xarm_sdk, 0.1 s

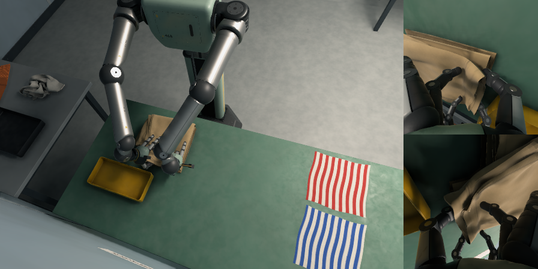R 576 -75 58, -38 20 -90, -92 0 38, 40, tips 0 -32 146, 23 103 129, 0 25 146, -23 102 129. L 574 53 58, -38 -20 -90, 92 0 -39, 38, tips 0 31 145, 23 -103 129, 0 -25 146, -23 -102 129. Base. Camera 983 436 1280, -43 -22 -88, -28 95 -10
right.set_servo_cartesian([575.8, -74.6, 58.3, 157.0, 10.8, -94.7])
right.set_gripper_position(269)
right.move_thumb(0.0, -32.2, 145.7)
right.move_index(23.0, 102.9, 128.9)
right.move_middle(0.0, 25.4, 146.4)
right.move_ring(-23.0, 102.1, 129.0)
left.set_servo_cartesian([574.1, 53.1, 58.3, -156.7, 10.6, 94.6])
left.set_gripper_position(255)
left.move_thumb(0.0, 30.5, 145.4)
left.move_index(23.0, -102.7, 129.2)
left.move_middle(0.0, -24.9, 146.5)
left.move_ring(-23.0, -102.5, 128.9)
base.move(0.0, 0.0, 0.0)

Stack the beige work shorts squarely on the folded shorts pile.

right.set_servo_cartesian([590.6, -73.6, 63.4, 160.6, 11.1, -93.9])
right.set_gripper_position(251)
right.move_thumb(0.0, -28.9, 145.2)
right.move_index(23.0, 103.0, 129.3)
right.move_middle(0.0, 25.1, 146.3)
right.move_ring(-23.0, 102.2, 128.9)
left.set_servo_cartesian([587.7, 53.8, 61.0, -160.5, 11.0, 93.9])
left.set_gripper_position(305)
left.move_thumb(0.0, 35.6, 146.8)
left.move_index(23.0, -102.7, 129.3)
left.move_middle(0.0, -24.8, 146.5)
left.move_ring(-23.0, -102.2, 129.2)
